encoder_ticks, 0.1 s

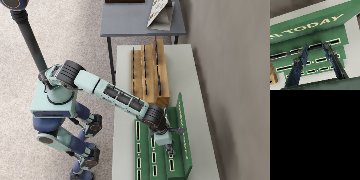R joints 54 42 32 70 -12 55 -28, 605 -347 228, 34 1 -94, 0 -100 -1, 43. Torso joints 343. Base. Camera 447 -860 1310, 0 61 -79, 100 -1 -1
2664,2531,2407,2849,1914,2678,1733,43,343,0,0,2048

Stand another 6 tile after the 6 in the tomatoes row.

2664,2538,2404,2860,1913,2661,1731,37,343,0,0,2048
